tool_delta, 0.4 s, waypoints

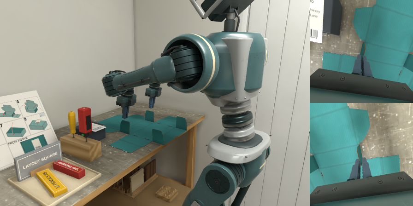R -22 402 1388, -14 99 7, 57 2 82, 8. L -163 402 1191, -13 98 11, 57 -2 82, 4. Base. Camera 507, 0 27 96, 100 0 0

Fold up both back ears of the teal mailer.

R464496491497451501532 L516503507503483500536 B500500500
